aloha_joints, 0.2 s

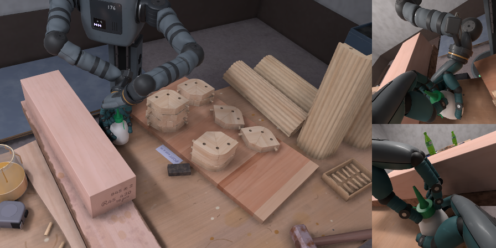R joints 79 -14 -120 86 -164 88 9, 469 177 40, 59 62 -52, 73 -69 0, 45, tips 30 14 123, 23 70 125, 6 77 124, -10 44 56, -22 42 51. L joints 81 45 -76 72 118 -88 -78, 462 172 103, -1 -1 -100, 26 97 -1, 14, tips 34 -36 122, 22 -70 126, 3 -60 124, -12 -60 122, -28 -62 109. Torso joints 645. Camera 1313 502 921, -74 -9 -67, -21 97 10
[1.421, 0.780, -1.335, 1.249, 2.067, -1.530, -1.368, 0.15, 0.034, -0.036, 0.122, 0.022, -0.070, 0.126, 0.003, -0.060, 0.124, -0.012, -0.060, 0.122, -0.028, -0.062, 0.109, 1.382, -0.249, -2.088, 1.501, -2.860, 1.530, 0.154, 0.46, 0.030, 0.014, 0.123, 0.023, 0.070, 0.125, 0.006, 0.077, 0.124, -0.010, 0.044, 0.056, -0.022, 0.042, 0.051, 0.645]

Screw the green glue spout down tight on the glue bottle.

[1.424, 0.776, -1.335, 1.244, 2.064, -1.532, -1.370, 0.00, 0.032, -0.038, 0.121, 0.022, -0.068, 0.126, 0.003, -0.060, 0.124, -0.012, -0.060, 0.122, -0.028, -0.062, 0.109, 1.370, -0.247, -2.102, 1.507, -2.872, 1.523, 0.170, 0.31, 0.019, 0.046, 0.116, 0.023, 0.060, 0.122, 0.005, 0.064, 0.120, -0.010, 0.043, 0.056, -0.022, 0.042, 0.051, 0.645]
